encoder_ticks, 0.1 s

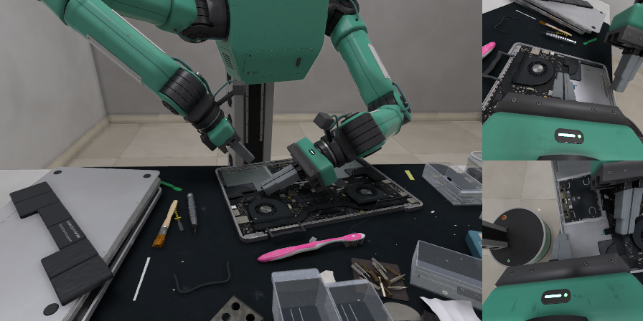R joints -57 122 28 122 -44 26 -70, 463 -223 32, 4 64 -77, 100 -7 0, 0. L joints 49 3 -57 75 -92 56 -46, 584 -223 22, -10 -88 -46, -99 7 9, 1. Torso joints 503. Camera 1037 -436 346, -84 29 -47, 32 95 0
1398,3431,2370,3430,1551,2349,1247,0,2610,2081,1397,2904,997,2688,1522,1,503

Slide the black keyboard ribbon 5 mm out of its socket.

1424,3449,2346,3433,1555,2308,1307,0,2610,2081,1397,2904,998,2689,1522,4,503
